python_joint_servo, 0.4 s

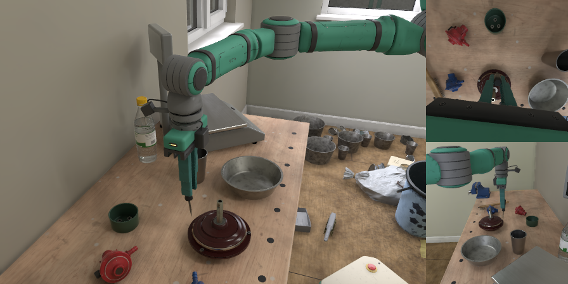R joints -56 89 -90 62 -91 89 79, 119 742 150, -1 -1 -100, 63 -77 0, 17. Camera -455 1011 637, 75 -43 -50, -50 -87 1
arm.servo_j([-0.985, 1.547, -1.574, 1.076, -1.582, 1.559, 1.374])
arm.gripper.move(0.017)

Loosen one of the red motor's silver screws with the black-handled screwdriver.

arm.servo_j([-1.140, 1.562, -1.577, 0.953, -1.574, 1.565, 0.781])
arm.gripper.move(0.008)
